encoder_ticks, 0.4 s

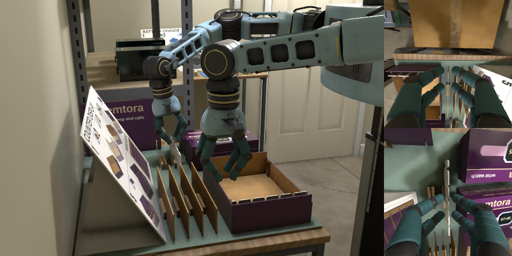R joints 94 30 -115 66 -72 78 32, 546 -220 97, -16 0 -99, -99 2 16, 13, tips 19 -14 131, 19 14 131, -19 15 131, -19 -15 131. L joints 106 43 -112 88 -78 80 41, 528 223 185, 0 1 -100, 100 -2 0, 13, tips 19 14 131, 19 -14 131, -19 -14 131, -19 14 131. Torso joints 738. Base. Camera 749 890 525, -22 -92 -34, -97 24 -2
3116,2394,739,2796,1232,2938,2414,13,19,-14,131,19,14,131,-19,15,131,-19,-15,131,3256,2532,772,3052,1160,2956,2519,13,19,14,131,19,-14,131,-19,-14,131,-19,14,131,738,0,0,2048

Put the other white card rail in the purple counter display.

3093,2393,734,2798,1222,2911,2419,0,19,-4,132,19,6,131,-19,7,131,-19,-7,131,3186,2348,770,2993,1153,2882,2646,13,19,15,131,19,-14,131,-19,-14,131,-19,15,131,738,0,0,2048
